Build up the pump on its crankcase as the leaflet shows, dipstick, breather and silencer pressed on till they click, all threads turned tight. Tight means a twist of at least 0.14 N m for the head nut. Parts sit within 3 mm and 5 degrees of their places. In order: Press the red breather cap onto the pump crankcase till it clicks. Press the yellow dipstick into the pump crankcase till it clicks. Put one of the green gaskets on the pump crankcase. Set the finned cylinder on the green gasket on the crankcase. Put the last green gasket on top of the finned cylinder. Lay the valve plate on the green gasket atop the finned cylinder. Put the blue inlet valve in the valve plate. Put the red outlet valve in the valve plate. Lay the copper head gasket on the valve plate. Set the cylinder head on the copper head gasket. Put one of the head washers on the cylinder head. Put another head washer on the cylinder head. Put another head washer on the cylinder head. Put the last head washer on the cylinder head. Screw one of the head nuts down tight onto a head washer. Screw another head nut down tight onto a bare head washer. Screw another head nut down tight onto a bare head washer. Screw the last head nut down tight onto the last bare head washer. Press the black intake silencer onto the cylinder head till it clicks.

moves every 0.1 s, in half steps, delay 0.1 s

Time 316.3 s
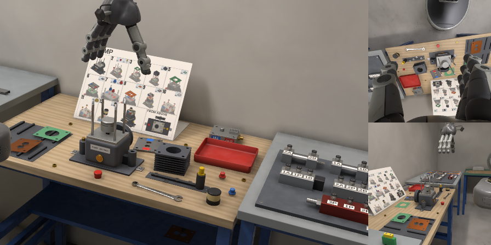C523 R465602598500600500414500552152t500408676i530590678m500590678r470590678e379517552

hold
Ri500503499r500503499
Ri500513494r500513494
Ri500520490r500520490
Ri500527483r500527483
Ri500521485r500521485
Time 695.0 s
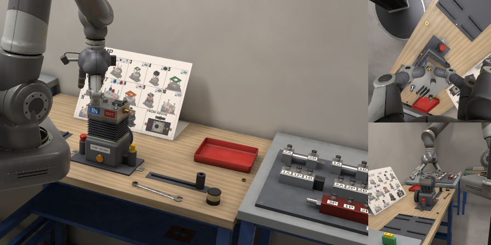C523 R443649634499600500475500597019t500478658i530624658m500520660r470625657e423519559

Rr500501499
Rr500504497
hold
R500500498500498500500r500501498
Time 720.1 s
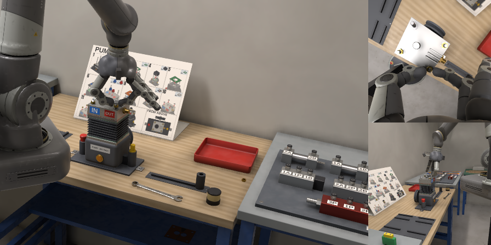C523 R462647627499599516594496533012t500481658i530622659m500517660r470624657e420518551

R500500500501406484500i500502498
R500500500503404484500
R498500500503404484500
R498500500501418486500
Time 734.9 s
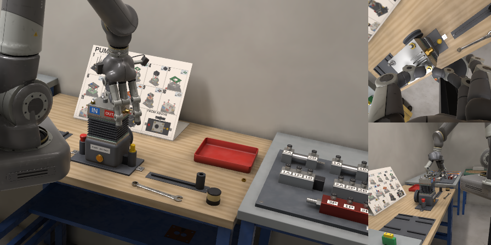C523 R462647627498599517565514425013t500480658i530599674m500516660r470600674e420518551

R500500500501404484500i500516490r500519488
R500500500501404484500i500516489r500515489
R500500502501404484500i500513490r500510492
R500500500503406484500t500501499r500506495
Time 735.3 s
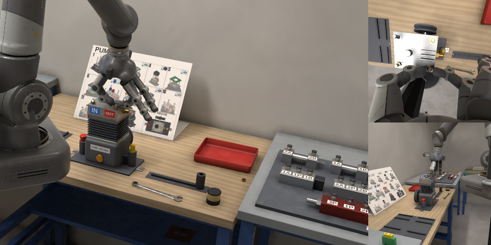C523 R462647627498599516599504489013t500480658i530622660m500517661r470621660e420518551

R500500500503406484500i500503497r500503497
R500498500501404484500i500505496r500502498
R500498502501404484500
R500500502501404484500i500503497
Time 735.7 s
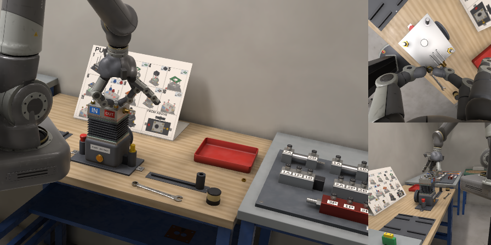C523 R462647627498599516581492558013t500481658i530624658m500517661r470624657e420518551

R500500500501406484500
R500500500503406484500
R500500500503416486500
R500500500501452492500
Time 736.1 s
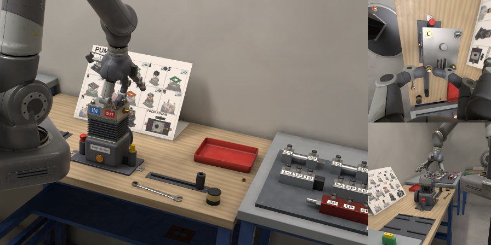C523 R462647627499599517524484596012t500481658i530624657m500517661r470624657e420518551

hold
hold
Rt500501500m500498499
Rt500505500m500494499
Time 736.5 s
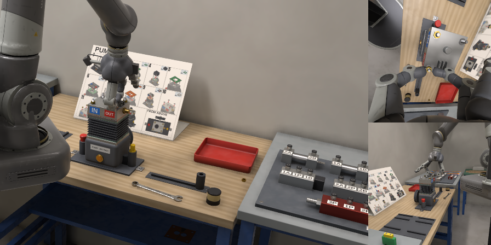C523 R462647627499599517518483597012t500481658i530624657m500517660r470624657e420518551

Rm500495500
Rt500504500m500495500
R500500500t500499500m500495500
Rt500500499m500499500
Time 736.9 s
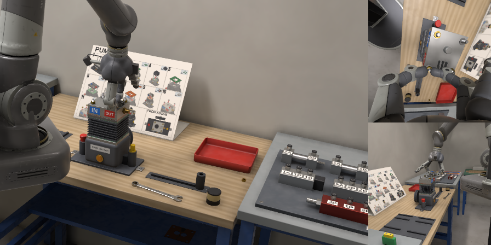C523 R462647627499599517518483597004t500484658i530624657m500511660r470624657e420518550

Rt500502498i500498501m500497498r500499502
Rt500504498i500493506m500497497r500495505
Ri500493506r500493506
R500500500498528504500t500504498i500494505m500496498r500494505
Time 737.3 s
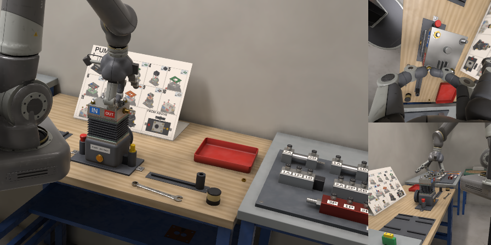C523 R462647627499599517518484597004t500484658i530619662m500511659r470620661e420518551

R500500500499570512500t500504498i500492506m500495498r500495504
R502500500499592516500t500505498i500492506m500494498r500493505
R502500498499596516500i500492505m500493497r500492506
R502500498497596516500t500505497i500492505r500492505
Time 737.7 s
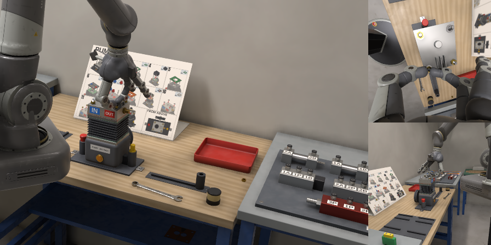C523 R462647627499599517572489568003t500484658i530610668m500511660r470612667e420518551

R502502498497596516500i500492505r500493505
R502502498499596516500i500492505r500494504
R500502496499596516500i500493504r500495503
R500502496499596516500r500499501
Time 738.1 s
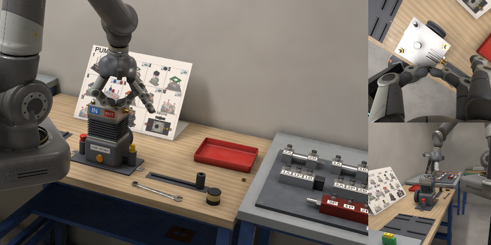C523 R462647627499599516600501502003t500484658i530601674m500511659r470604672e420518551

R500502496499596516500i500497501r500499500
R498502496499596516500i500498501
R498502496500596518500i500497501r500502498
R498502496500596518500
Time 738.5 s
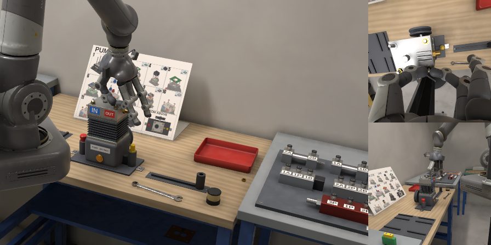C523 R462647627498599517575513435003t500484658i530597676m500510659r470600675e420518551

R498502498497596516500
R496502498497596516500
R496500500499594516500
R498502500499590516500m500494497
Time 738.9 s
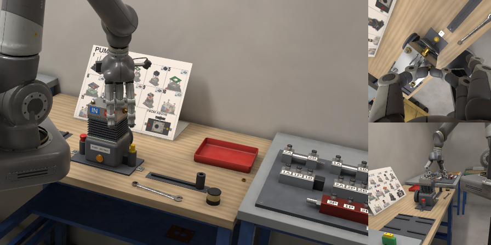C523 R462647627498599517510517402001t500485657i530595676m500509659r470601674e420518550

R498502500499560510500m500493497
R500502500498524504500
hold
hold
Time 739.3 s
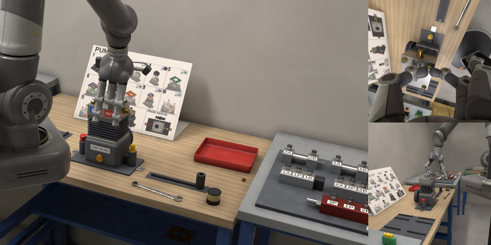C523 R462647627498599517482516403001t500485657i530595676m500509659r470601674e420518550

R500502500500496500500t500502499m500496498r500504498
R500502500502488498500t500501500m500499500r500501500
R500502500501456492500t500499500m500501500
R500502500501422486500t500497500m500503500
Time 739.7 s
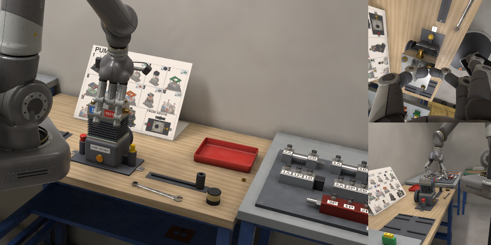C523 R462647627498598517497517402001t500485657i530595676m500509659r470601674e420518550

R502502500501404484500t500496500m500504500
R502500502501402484500m500504501
R502500502501404484500i500505497m500506501r500506497
R502500500503404484500m500506501
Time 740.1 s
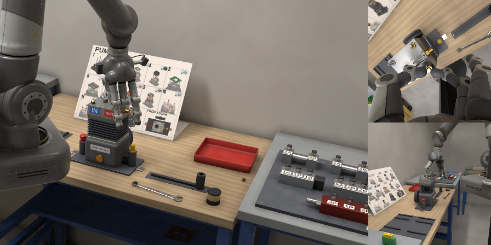C523 R462647627498599516565514425008t500481657i530596676m500513659r470601675e420518551

R502500500503404484500
R500500502501406484500i500510495m500502501r500509494
R500500502501406484500i500517490r500513491
R500500502501404484500i500518489r500513491
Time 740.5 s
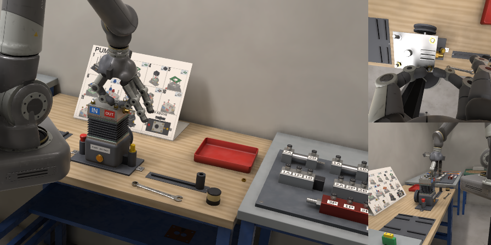C523 R462647627498599516599504488013t500481657i530608669m500517660r470612668e420518551

R500500500503404484500i500514490m500499500r500510492
R500500500503404484500t500500501i500508493r500506495
R500500500501404484500i500504496
R498500500501406484500i500505496r500505496
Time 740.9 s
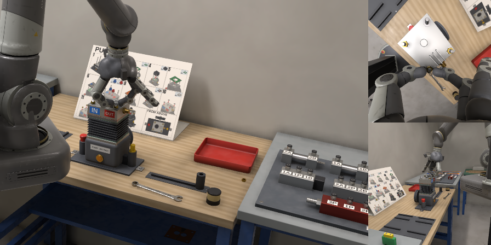C523 R462647627499599516581491558012t500481658i530619662m500517660r470621661e420518551

R498500500501404484500i500505496r500504496
R498498500501404484500i500505496r500503497
R500498500501418486500r500503497
R500500500501454492500r500504496
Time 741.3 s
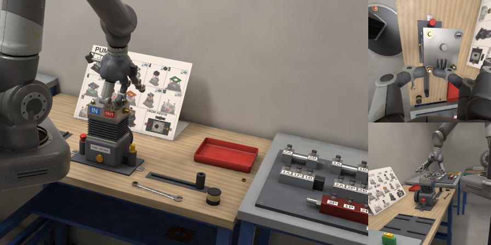C523 R462647627499599516524484596012t500481658i530624657m500516660r470621660e420518551

hold
R500500500500498500500r500505496
Rr500503497
hold
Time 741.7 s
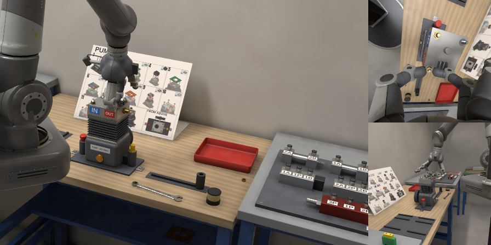C523 R462647627499599517517484597012t500481658i530625657m500516660r470624658e420518551

Rt500505500m500496501
hold
Rt500505500m500495500
Rt500499500m500494500
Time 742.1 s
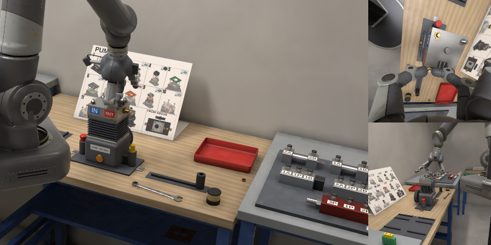C523 R462647627499599517517484597006t500484659i530625657m500513661r470624657e420518551

Rt500501498i500499501m500497498
Rt500503497i500496503m500495496r500497503
Rt500505497i500493506m500493495r500493506
Rt500505497i500493506r500493506
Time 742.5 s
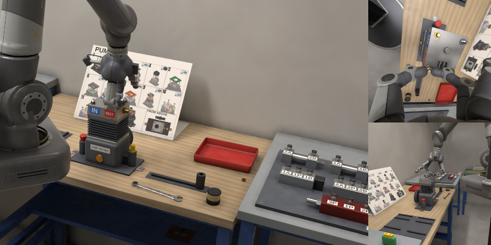C523 R462647627499599517517484597006t500483658i530621660m500513661r470622660e420518551

R500500500500512502500i500492506m500492495r500492506
R502500500499550508500i500492506r500492506
R502500500499582514500i500492506r500492506
R502500498499594516500t500505498i500492505r500492505
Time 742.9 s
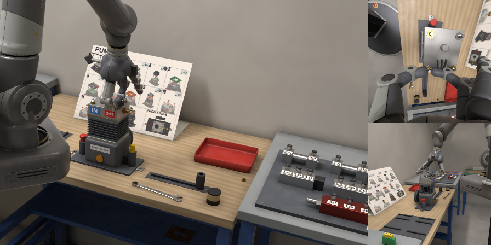C523 R462647627499599516550486586006t500484658i530612667m500513660r470612667e420518551

R502500498499596516500i500492505m500492496r500492505
R500500498499596516500i500492505r500492505
R500500496499598516500i500492504r500492505
R500500496498596518500
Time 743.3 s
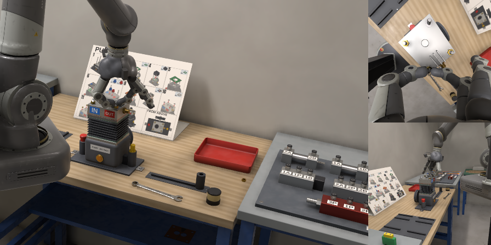C523 R462647627499599517596496529005t500484658i530602673m500513660r470602673e420518551

R500502496498596518500
R498502496499596516500i500496502r500499500
R498502496499596516500
R498502496499596516500
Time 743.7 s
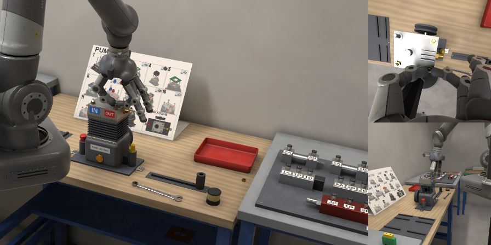C523 R462647627498599517590509458005t500484658i530596676m500513660r470599675e420518551

R498502498497596516500t500505497r500498501
R496502498497596516500
R496502498500596518500
R496500498499596516500
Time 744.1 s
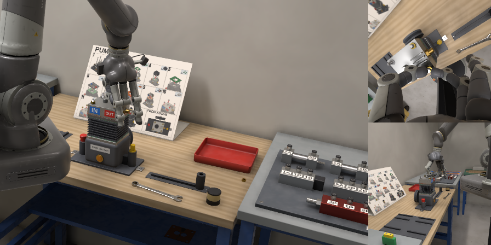C523 R462648627498599517537516408005t500484659i530595676m500513660r470597676e420518551

R496500498499594516500
R496502498499578514500
R496500498499542508500
hold
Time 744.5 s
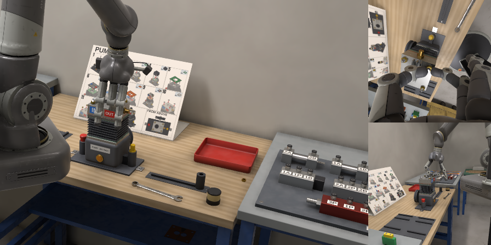C523 R462647627498599517482516403005t500484659i530595676m500512660r470597676e420518550

hold
R498502500500496500500t500505497m500494497r500499500
R498502500500488498500t500502499m500497499
R498502500501454492500t500499500m500501500r500501500
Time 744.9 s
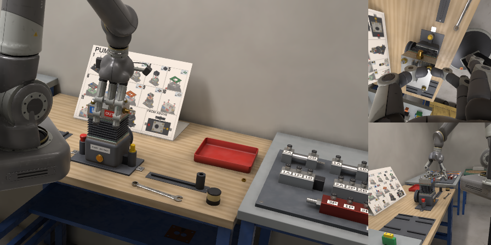C523 R462647627498599517485516402005t500484659i530595676m500512660r470596676e420518551

R498502500501420486500t500498500m500502500r500501500
R500500500501406484500t500496500m500504500
R502500500501404484500
R502500500503404484500t500498500i500508496r500508496
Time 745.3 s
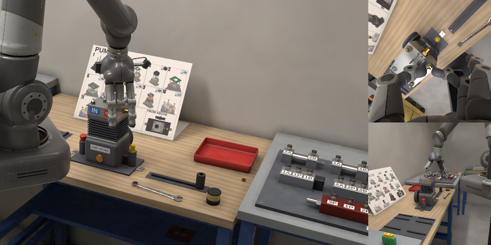C523 R462648627498599516550515415012t500480659i530595676m500515660r470597676e420518551

R500500502503404484500t500500499i500517491r500515491
R500498502501404484500i500520487m500501500r500515490
R500498500501406484500i500518487r500514490
R500500500501404484500t500501500i500512491r500514490
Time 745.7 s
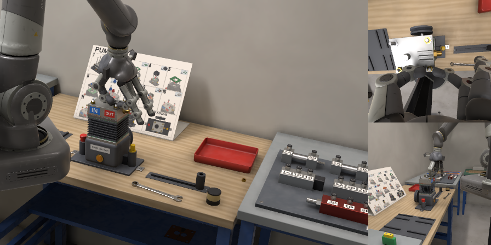C523 R462648627498599516595506470013t500480658i530615664m500517660r470613666e420518551

R500500500501404484500i500508493r500511492
R500500502501406484500i500504496
R500500502501406484500r500502498
R500500500501404484500i500503497r500501499
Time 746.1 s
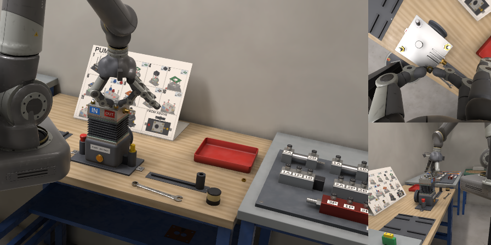C523 R462648627499599516591494542012t500481658i530619662m500517660r470623659e420518551

R500500500503404484500i500503497r500502498
R500498500503404484500i500503497r500503497
R500498500501404484500i500503497
R500500500501416486500i500503497
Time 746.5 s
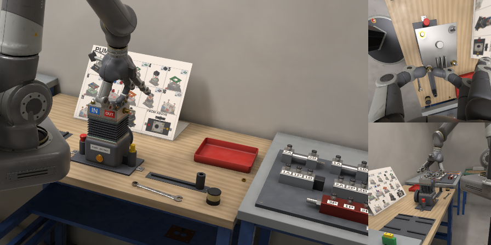C523 R462647627499599517537485591012t500481658i530617663m500517660r470622659e420518551

R500502500499454492500
Rr500504496
R498500500500500500500
hold
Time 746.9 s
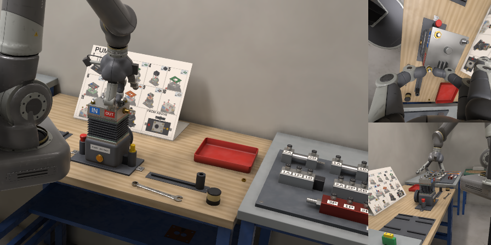C523 R462648627499599517517484597012t500481658i530616665m500517660r470622659e420518551

Ri500506495
Rt500505500i500509492m500495500r500503498
hold
Rt500505500m500495500
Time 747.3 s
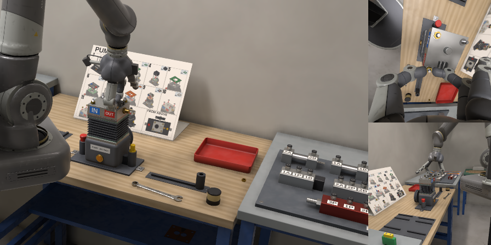C523 R462648627499599517518484597007t500484658i530619662m500514660r470624658e420518551

Rt500500499m500499500
Rt500501498i500504496m500496497r500499501
Rt500503497i500501499m500494496r500493506
R502500500500512502500t500505497i500496503m500492495
